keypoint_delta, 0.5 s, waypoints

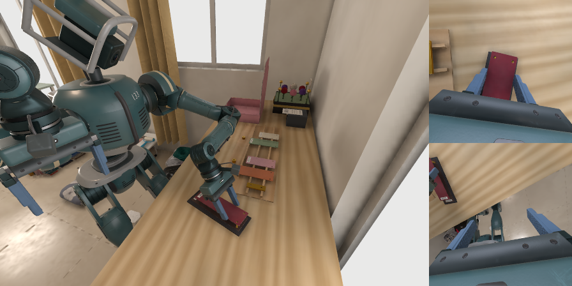R -278 259 263, 0 100 0, -57 0 -82, 110. L 37 519 408, 40 86 -32, -62 -1 -79, 57. Base. Camera 563, -1 54 84, 100 3 0

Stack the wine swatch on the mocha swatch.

L500506501504501505496500494 B500500500
